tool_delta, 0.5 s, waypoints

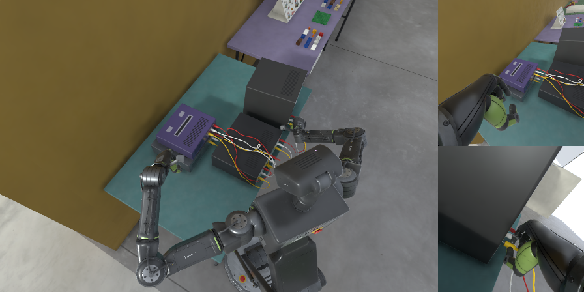R 457 1359 957, -5 91 40, 37 -35 86, 0, tips 19 35 106, 19 56 107, 7 45 62, -10 43 56, -22 42 51. L -171 973 490, 39 91 16, 39 0 -92, 11, tips 18 -29 106, 17 -65 107, 6 -43 74, -10 -40 66, -21 -39 60. Base. Camera 1391, 0 86 51, 100 0 0

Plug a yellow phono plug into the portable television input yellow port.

R489500498500500499499t503516492i503484490m500500500r500500500l501499501 L500500500500500500501t500500500i500500500m500500500r500500499l500500500 B500500499
